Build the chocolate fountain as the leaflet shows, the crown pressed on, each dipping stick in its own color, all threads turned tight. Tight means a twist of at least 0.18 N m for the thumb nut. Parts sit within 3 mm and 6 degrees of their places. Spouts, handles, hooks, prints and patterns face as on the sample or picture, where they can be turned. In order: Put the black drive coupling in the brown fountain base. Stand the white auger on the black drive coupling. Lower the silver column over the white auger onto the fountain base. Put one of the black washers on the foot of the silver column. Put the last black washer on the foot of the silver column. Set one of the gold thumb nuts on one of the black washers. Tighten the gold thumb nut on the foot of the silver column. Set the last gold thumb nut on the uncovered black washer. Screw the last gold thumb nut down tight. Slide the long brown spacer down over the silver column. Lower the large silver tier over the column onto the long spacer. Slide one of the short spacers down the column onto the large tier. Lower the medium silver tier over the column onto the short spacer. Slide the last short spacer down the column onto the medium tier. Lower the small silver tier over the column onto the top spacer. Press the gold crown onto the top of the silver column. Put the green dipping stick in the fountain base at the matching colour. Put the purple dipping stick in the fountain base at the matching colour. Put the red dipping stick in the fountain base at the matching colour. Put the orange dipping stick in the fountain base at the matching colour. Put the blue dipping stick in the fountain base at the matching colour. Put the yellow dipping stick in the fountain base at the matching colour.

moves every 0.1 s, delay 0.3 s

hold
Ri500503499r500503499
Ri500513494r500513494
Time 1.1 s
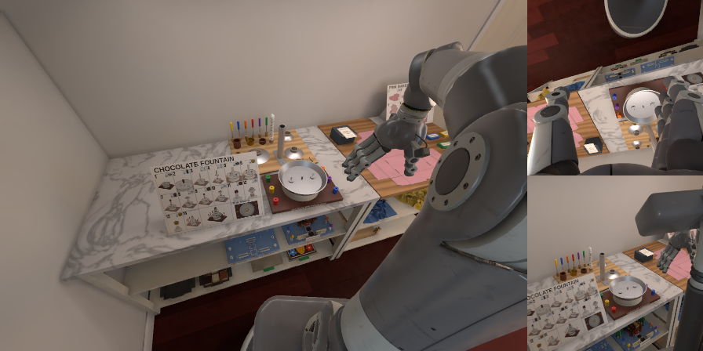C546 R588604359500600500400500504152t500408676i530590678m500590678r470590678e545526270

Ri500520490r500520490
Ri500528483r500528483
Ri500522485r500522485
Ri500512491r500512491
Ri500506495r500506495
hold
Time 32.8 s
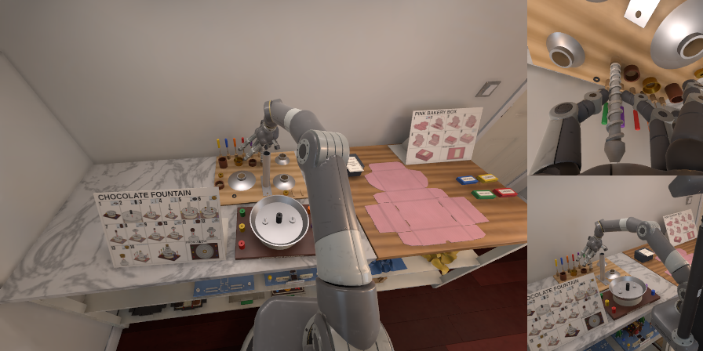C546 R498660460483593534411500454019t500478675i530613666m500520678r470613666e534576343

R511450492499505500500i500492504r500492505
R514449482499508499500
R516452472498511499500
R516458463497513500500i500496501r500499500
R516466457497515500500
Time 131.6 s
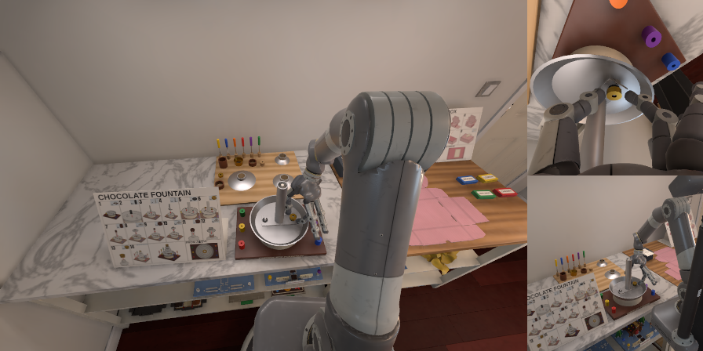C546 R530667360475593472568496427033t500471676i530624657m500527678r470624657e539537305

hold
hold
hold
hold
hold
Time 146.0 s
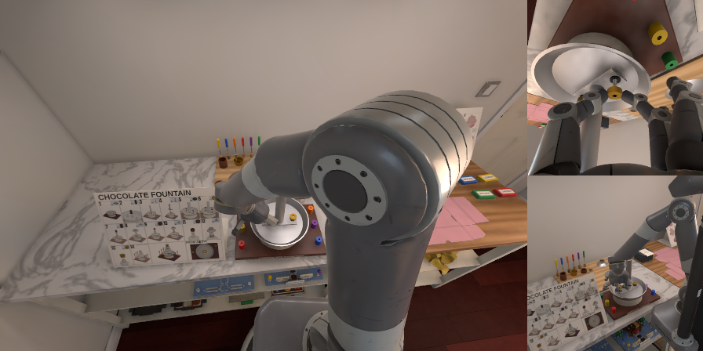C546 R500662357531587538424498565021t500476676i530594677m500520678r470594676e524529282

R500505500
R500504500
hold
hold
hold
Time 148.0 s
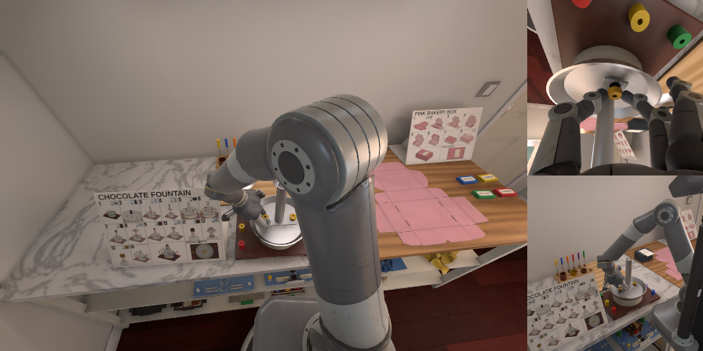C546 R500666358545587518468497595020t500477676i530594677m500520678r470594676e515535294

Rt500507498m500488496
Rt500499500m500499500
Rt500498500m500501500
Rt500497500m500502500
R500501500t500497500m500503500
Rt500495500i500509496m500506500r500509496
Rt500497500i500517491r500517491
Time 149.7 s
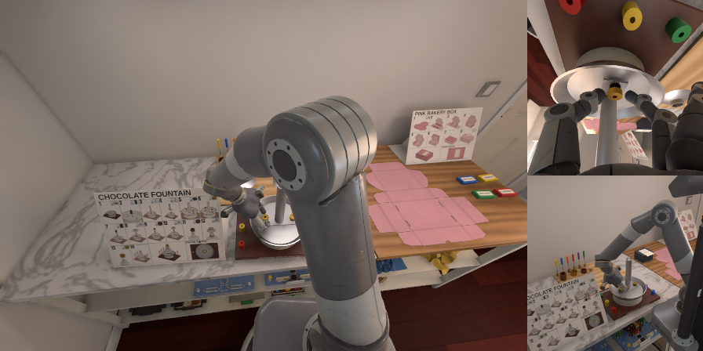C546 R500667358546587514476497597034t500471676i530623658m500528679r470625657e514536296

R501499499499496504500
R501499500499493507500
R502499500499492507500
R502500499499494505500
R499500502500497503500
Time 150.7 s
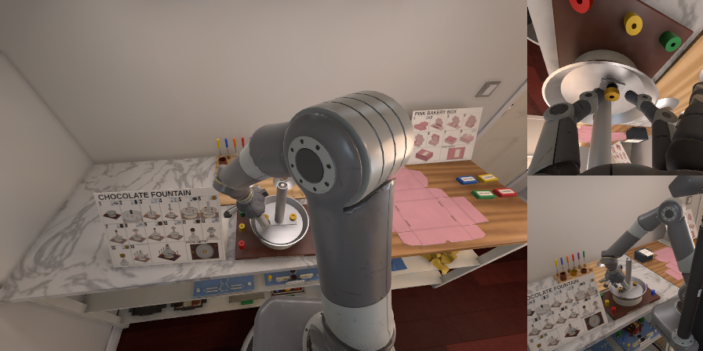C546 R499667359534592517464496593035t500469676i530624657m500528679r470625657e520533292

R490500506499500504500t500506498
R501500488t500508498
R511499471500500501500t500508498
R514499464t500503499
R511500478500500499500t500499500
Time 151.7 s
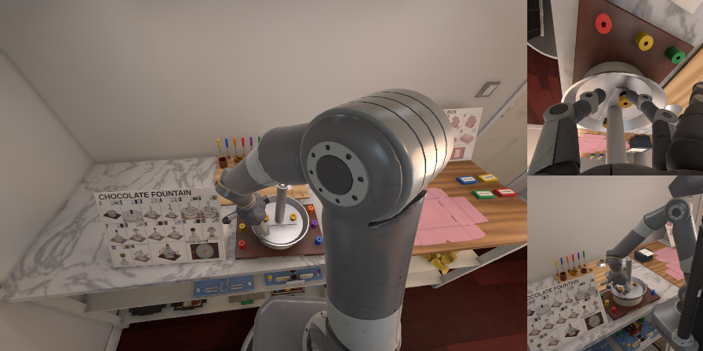C546 R498667352527595516463495593034t500471675i530624657m500528678r470625657e524530287

R516501497503501492500m500495499
R516501488502500494500m500494499
R511500494501500496500m500493498
R499500514501501497500m500490498
R489501531m500491498
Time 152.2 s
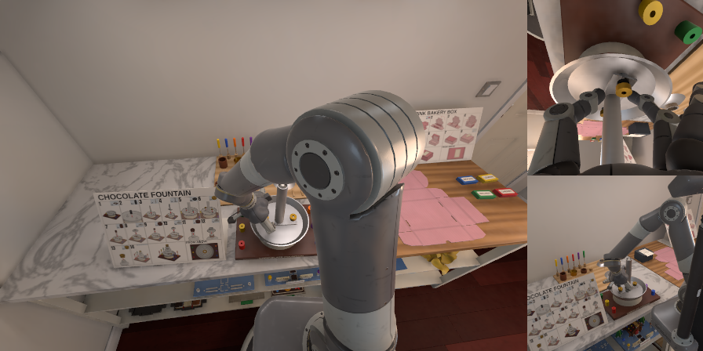C546 R505667354540590520463495593039t500470676i530624657m500532679r470625657e521532289

R485501537m500498500
R490500522499499501500m500502501
R495499497499499504500m500503501
R494499485499500506500t500505499
R489499486498500507500t500505499
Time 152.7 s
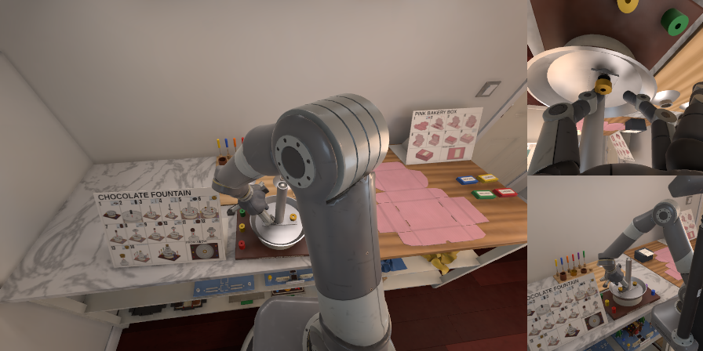C546 R503667365543588520464496593034t500467677i530624657m500524677r470625657e517535296

R487499492498500507500t500505498m500501500
R485499497498500508500t500506498
R484498503497500507500t500507498
R484498511498500506500t500508498
R490499505499500505500t500509498
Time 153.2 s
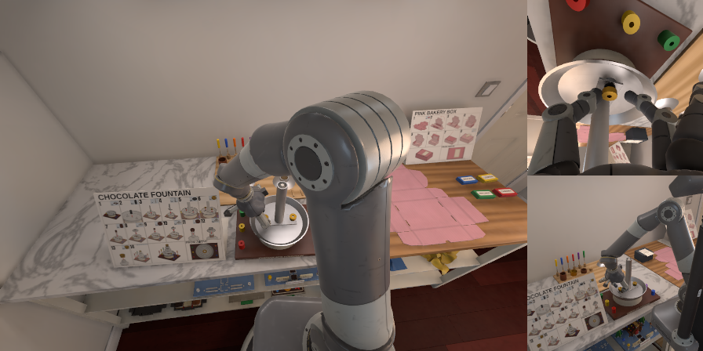C546 R498667360533593517464496593037t500467677i530624657m500527678r470625657e520533293

R502500488t500510498
R511500472t500508498
R514499464t500502500
R511500478500500499500t500497501
R505500504501500497500t500496501
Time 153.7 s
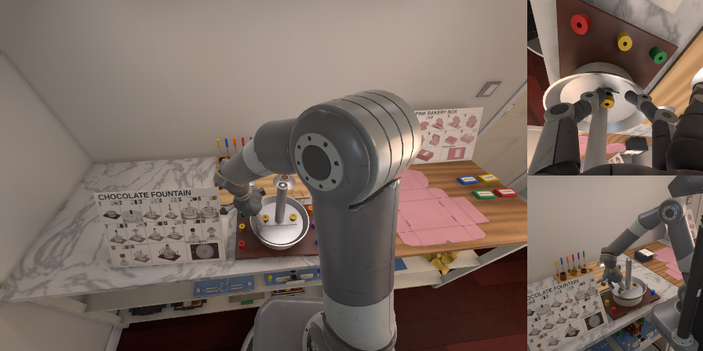C546 R495667357525596514464495593030t500474675i530624657m500527678r470625657e522533292

R505501517501501494500t500496501
R510501515502501493500m500498500
R514501508503501493500
R515500503503501492500m500497499
R516500497502501492500m500495499
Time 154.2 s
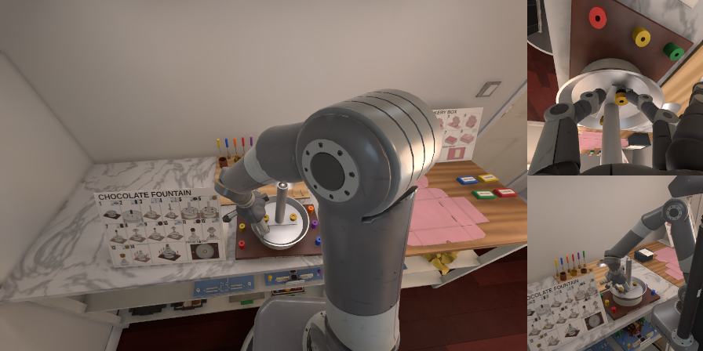C546 R499667354530594517463495593034t500472676i530624657m500529678r470625657e523531288

R517501488502500494500m500493498
R514501486502500496500m500492498
R506500491m500490498
Rm500491498
R499501499499500499500m500492498
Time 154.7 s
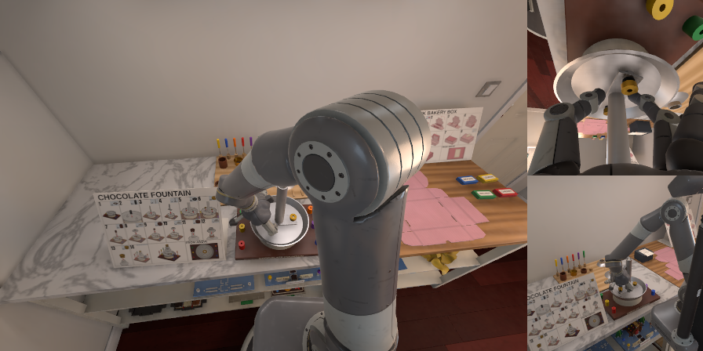C546 R507667352541589521463495593038t500471676i530624657m500532679r470625657e521532288

hold
R499500499
R499500500m500497499
R495501511
R490501526m500499500
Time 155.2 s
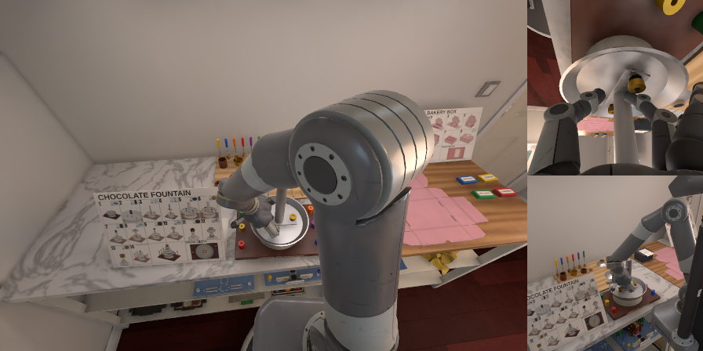C546 R508667351542588521464495593031t500471676i530624657m500525677r470625657e521531288

R486500536m500504501
R485501537m500506502
R490500517500500502500m500505501
R495499493500499504500
R492499484499499506500t500504499
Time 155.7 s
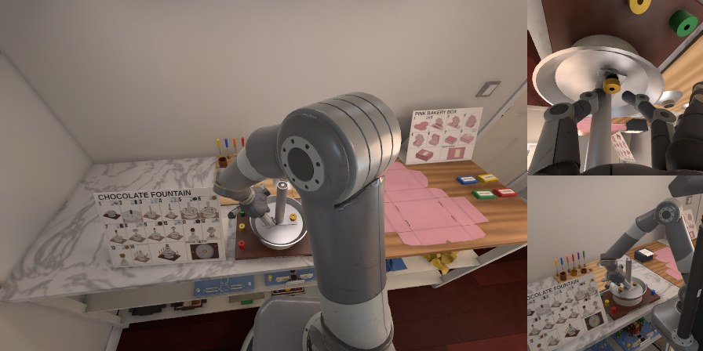C546 R504667363542588520464496593029t500471676i530624657m500523677r470625657e519534294

R488499487498500507500t500504499
R486499493498501507500t500505499
R485499498497501508500
R484499505497500507500t500507498
R485499512498500506500
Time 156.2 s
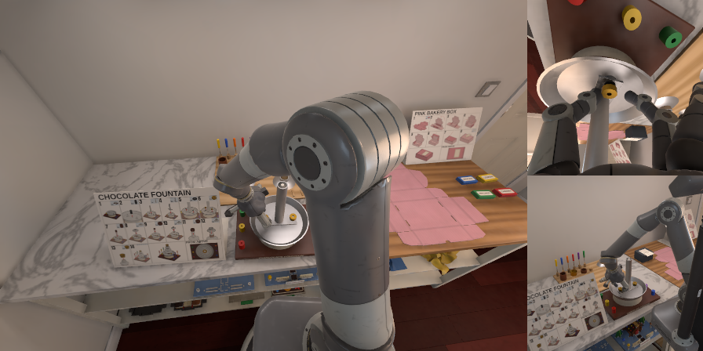C546 R500667360535592518464496593037t500467677i530624657m500527678r470625657e520534294

R492500502499500504500t500509498
R504500484
R512499469t500507498
R514499465t500501500
R510500483501500499500t500497501
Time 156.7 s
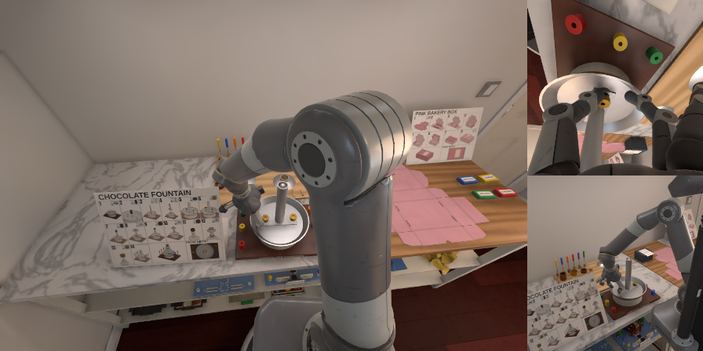C546 R494667359526596514465496593032t500471676i530624657m500527678r470625657e522534294

R504501508501500497500t500496501m500499500
R506501518501501494500m500497500
R512501515502501493500m500498500
R515501507503501492500
R515500502503501492500
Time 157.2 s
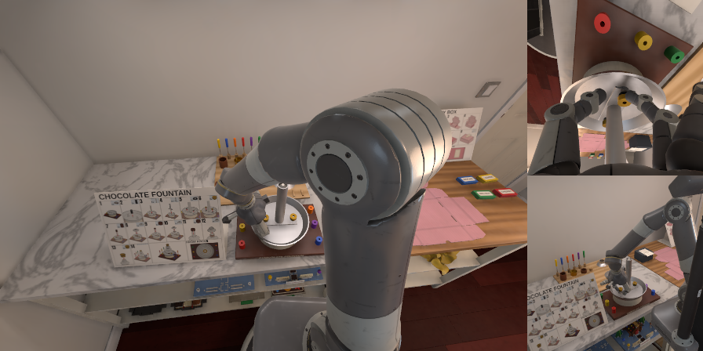C546 R498667352528595516464495593033t500472675i530624657m500528678r470625657e524530287

R515500495502500493500m500494499
R517501487502500494500
R509501497m500492498
R496500519501500498500m500490498
R487500534
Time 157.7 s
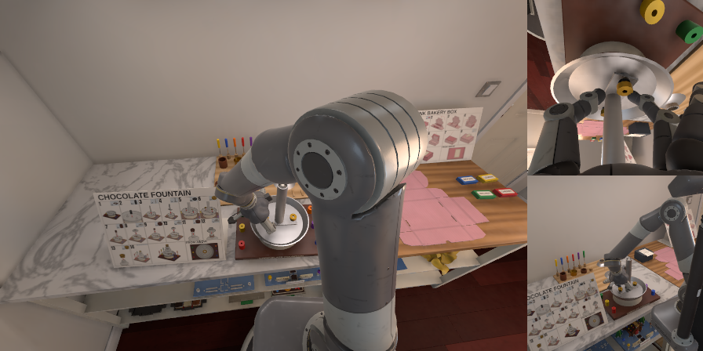C546 R506667354540590520463495593038t500471676i530624657m500533679r470625657e521532289

R485501536m500499500
R491500516499500501500m500503500
R495499493499500504500m500504501
R493499484499500506500
R489499486498500507500t500504499
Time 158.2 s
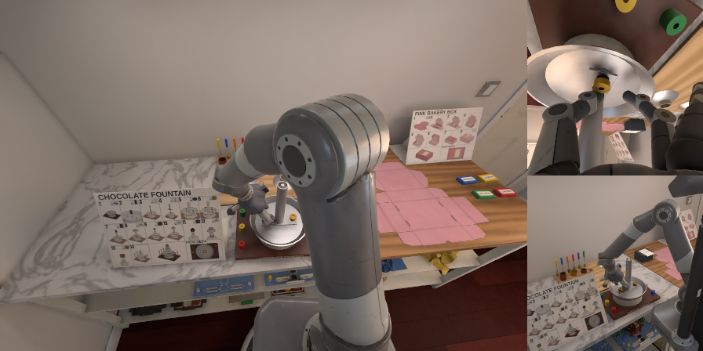C546 R503667365543588520464496593033t500467676i530624657m500524677r470625657e517535296

R486499492498500508500t500505499
R485499498498500508500
R484499504497500507500t500507499
R484499512498500506500
R492499503499500504500t500508498
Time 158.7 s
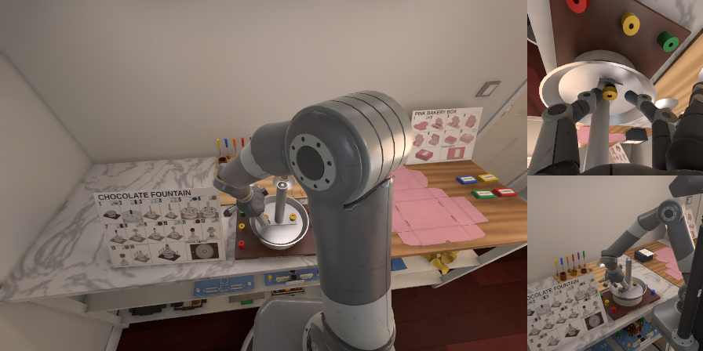C546 R498667360532593517464495593037t500467677i530624657m500527678r470625657e520533293

R504499484t500510498
R513500469500500501500
R514499465t500501500
R510500483500500499500t500497501
R504501508501500496500t500496501
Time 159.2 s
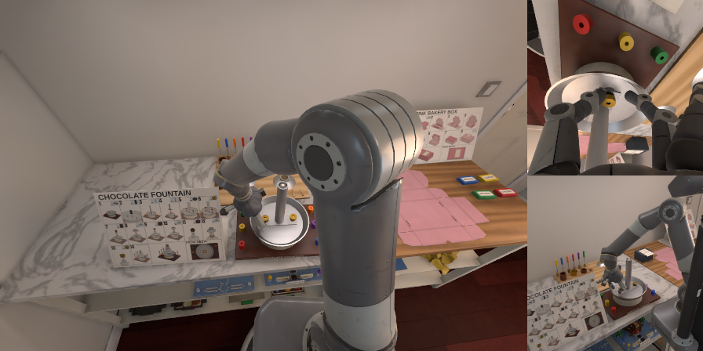C546 R495667356525596514464496593030t500473675i530624657m500527678r470625657e522533292

R506501517501501494500
R511501514502501493500m500498499
R515501507503501492500
R515501503503501492500t500499500m500496499
R516501495502500493500m500494499
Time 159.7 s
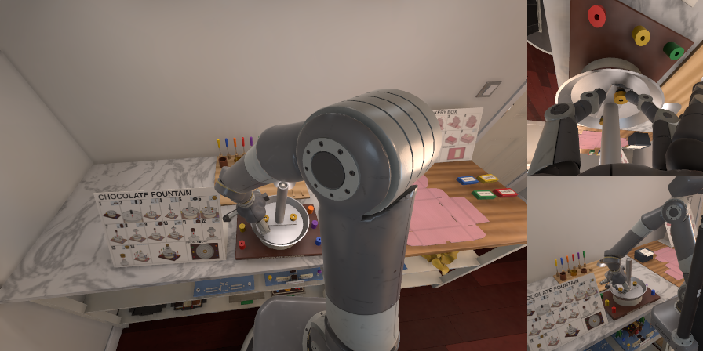C546 R499666354530594516464496593034t500472676i530624657m500529679r470625657e523531288

R517500486502500494500m500493499
R513500486m500492499
R505500493501500498500m500490498
R500500498500500499500m500492498
Rm500494498
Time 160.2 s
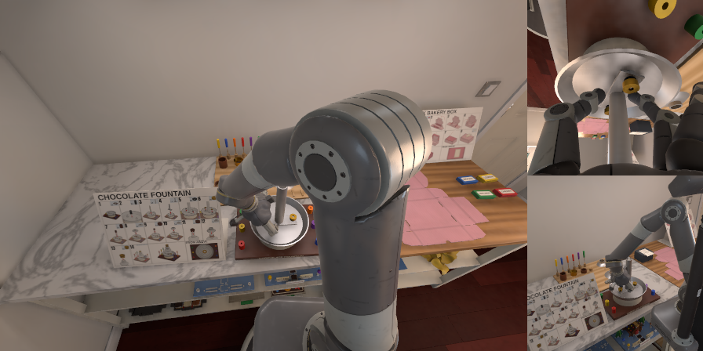C546 R507667352541589521463495593038t500471676i530624657m500532679r470625657e521531289

R499501500m500496499
R495501511
R490501526500500499500m500500501
R486501536m500505502
R485501537m500507502
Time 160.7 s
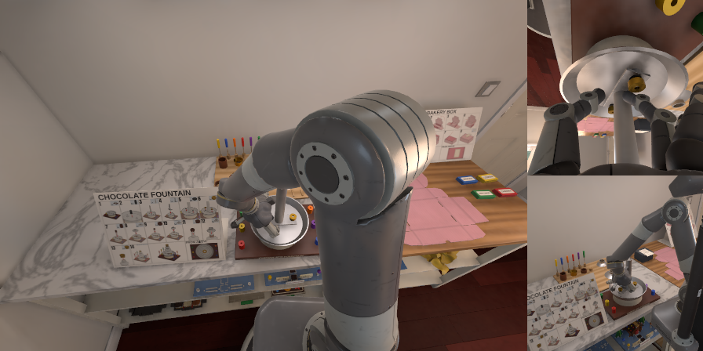C546 R508667352542588521464495593028t500471676i530624657m500522677r470625657e521531288

R490499517499499502500m500505501
R495499493499499505500
R493499483499500506500t500504499m500502500
R488498486499500507500
R486499493498500508500t500504499
